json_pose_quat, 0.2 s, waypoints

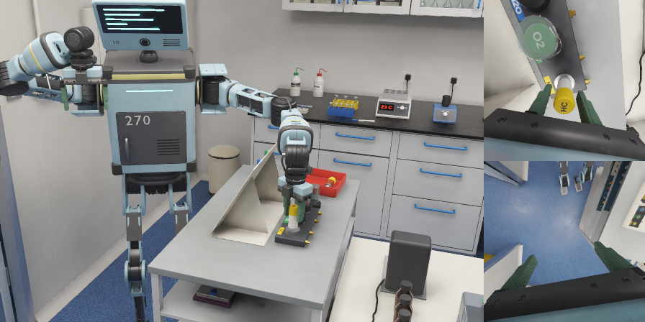R 389 -187 431, 0 0 -100, 0 100 0, 110. L 557 460 94, -1 0 -100, 84 54 -1, 48. Base. Camera 1971 82 840, -92 13 -36, 14 99 1
{"right": {"position": [0.389, -0.187, 0.431], "rotation": [0.002, 0.001, -1.000, -0.002], "gripper": 0.110}, "left": {"position": [0.557, 0.460, 0.094], "rotation": [0.004, -0.480, -0.877, 0.001], "gripper": 0.048}, "base": [0.000, 0.000, 0.000]}

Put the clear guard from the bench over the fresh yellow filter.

{"right": {"position": [0.389, -0.187, 0.432], "rotation": [0.001, 0.001, -1.000, -0.002]}, "left": {"position": [0.557, 0.460, 0.130]}}
